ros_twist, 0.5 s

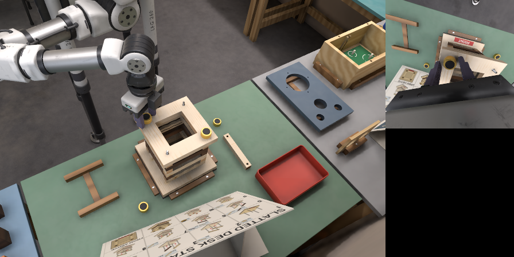R 544 -72 208, 0 0 -100, -44 90 0, 42. Base. Camera 980 -242 841, -45 34 -83, 53 84 6

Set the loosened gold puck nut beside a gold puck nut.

twist: {linear: {x: -0.001, y: 0.000, z: 0.000}, angular: {x: 0.00, y: 0.00, z: -1.63}}
gripper: {position: 0.042}
cmd_vel: {linear: {x: 0.000, y: 0.000}, angular: {z: 0.000}}
